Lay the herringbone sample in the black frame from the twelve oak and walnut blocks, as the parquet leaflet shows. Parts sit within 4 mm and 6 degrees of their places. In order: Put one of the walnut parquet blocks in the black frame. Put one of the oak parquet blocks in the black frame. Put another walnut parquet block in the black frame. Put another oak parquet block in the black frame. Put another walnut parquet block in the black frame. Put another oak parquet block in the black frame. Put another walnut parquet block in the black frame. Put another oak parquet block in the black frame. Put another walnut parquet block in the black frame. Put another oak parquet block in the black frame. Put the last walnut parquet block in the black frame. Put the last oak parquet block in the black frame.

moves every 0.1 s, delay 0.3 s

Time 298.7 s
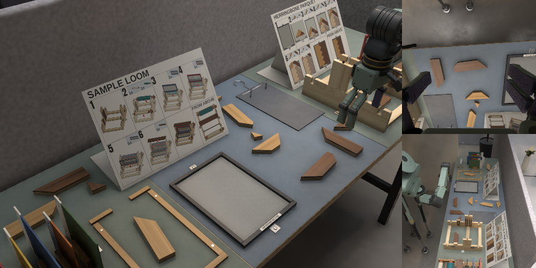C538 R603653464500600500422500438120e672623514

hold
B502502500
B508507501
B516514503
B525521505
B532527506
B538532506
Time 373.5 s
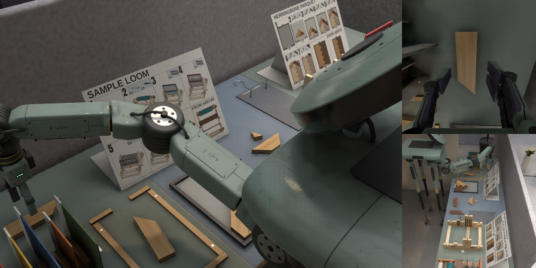C538 R389695428500600500432500574062e478644438

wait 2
R501507499
R502514498
R503520498
R502521498
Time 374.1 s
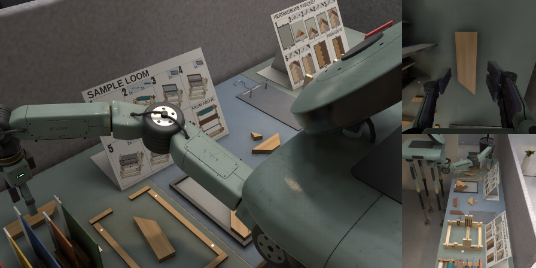C538 R389695428500600500432500574062e478644438

R501518499
R500514499
R500507500
R500502500
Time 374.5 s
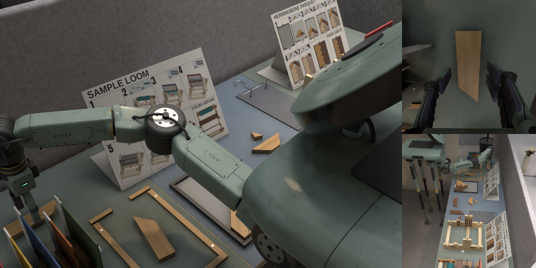C538 R390703427500600500432500574062e479647440

hold
R500500500500500500471
hold
hold
hold
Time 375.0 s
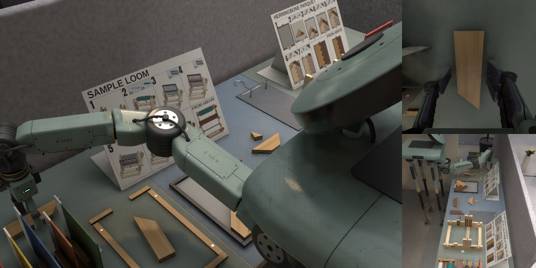C538 R390707427500600500432500574062e479649441

hold
hold
hold
hold
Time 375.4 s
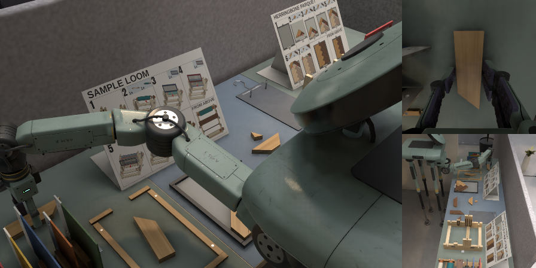C538 R390707427500600500432500574044e479649441

hold
hold
hold
hold
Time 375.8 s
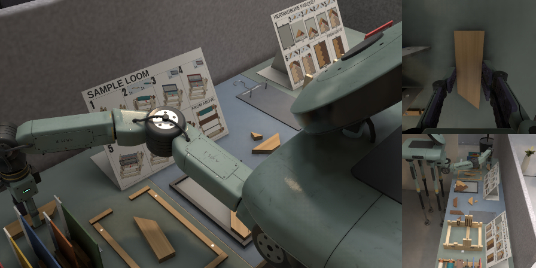C538 R390707427500600500432500574044e479649441

R500491500
R500480500
R500463500
R500450500
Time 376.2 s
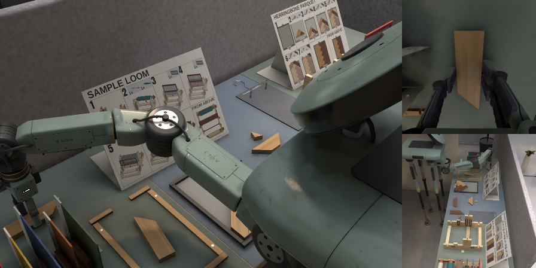C538 R390707427500600500432500574043e479649441

R500443500
R500444499
R500444500
R501444500
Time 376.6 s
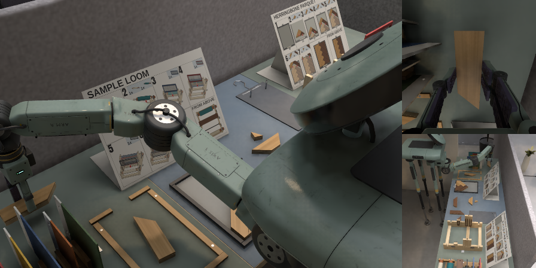C538 R390689427500600500432500574043e479643438

R507450500500504499500
R516458502501511499500
R532472505501522499500
R546487507500531498500
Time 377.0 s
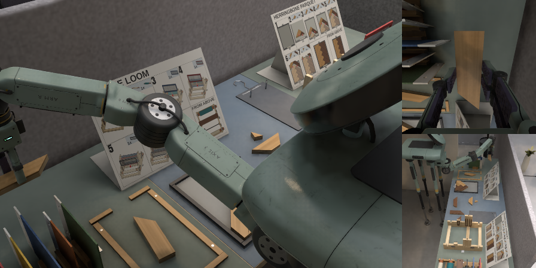C538 R390665427500600499433501574043e476633430

R555496509500536498500
R556500508500538497500
R557500508500539497500e549493530
R558500508500539497500e546503530
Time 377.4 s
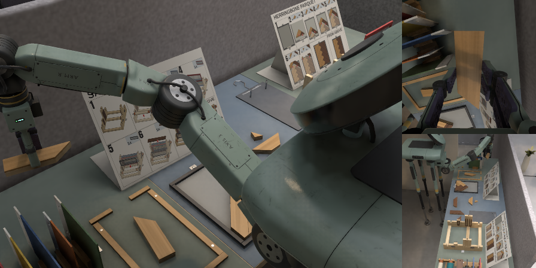C538 R403655429501600501457500591043e487624436

R558500509501539497500e547502525
R557500508501539496500e546503521
R558500508501539496500e550500516
R557501508502539497500e550501513
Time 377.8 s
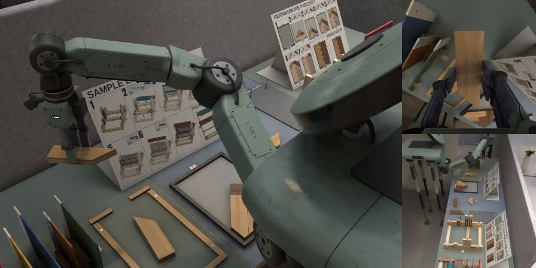C538 R430655433504600500520499598043e509621450

R558501508502540497500e552501509
R557500508502538497500e554496502
R557500508503538496500e554494497
R557500508503538496500e552501498
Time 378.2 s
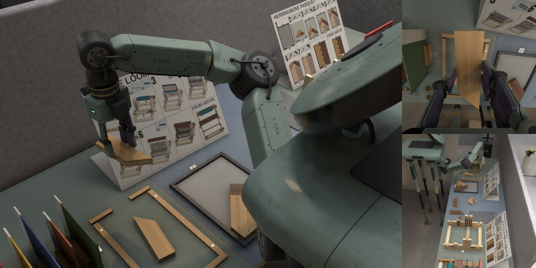C538 R455655436507600500571495571043e531621457

R551500508503534497500e548502495
R541500506503528498500
R529500504502521498500
R518500502501512498500
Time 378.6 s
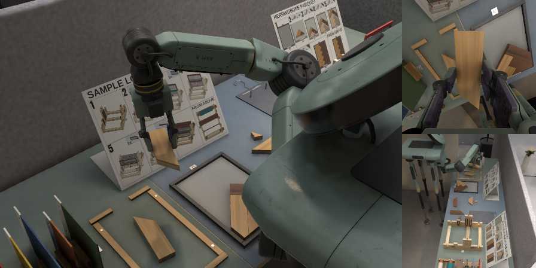C538 R479655440511599500597490523043e554620457

R508500502500506499500
hold
R500500500500500500500
hold
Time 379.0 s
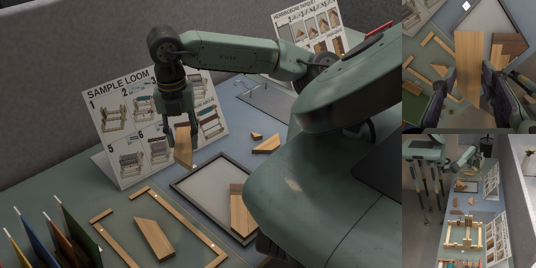C538 R490655441513599500599487497043e568619453

B499499500
B495494500
B488485500
B480476500
